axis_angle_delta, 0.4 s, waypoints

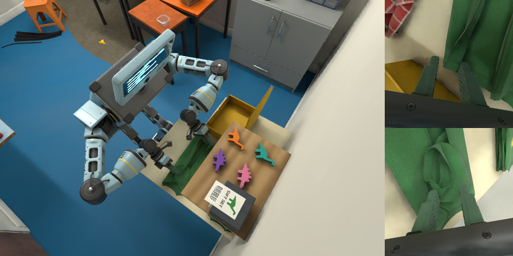R 500 -183 808, 74 1 -68, 68 -1 74, 29. L 552 64 798, 70 -1 -72, -72 -1 -70, 29. Base. Camera 801 -372 1936, -30 35 -89, 80 60 -3

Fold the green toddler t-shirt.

right position: -1.9 0.1 1.0; rotation: -0.03 1.00 0.00 11.2; gripper: 3.3
left position: -3.1 0.1 1.9; rotation: 0.00 1.00 -0.01 6.8; gripper: 3.3
